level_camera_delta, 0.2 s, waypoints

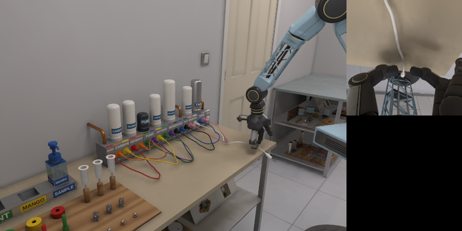R 434 585 1233, 13 99 2, 56 -9 82, 27, tips 0 -26 158, 30 124 157, 0 24 160, -30 125 157. Base. Camera 1415, 0 33 95, 100 0 0

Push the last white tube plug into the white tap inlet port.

R500509500500500500492t500505500i500499501m500495500r500500500 B500500500
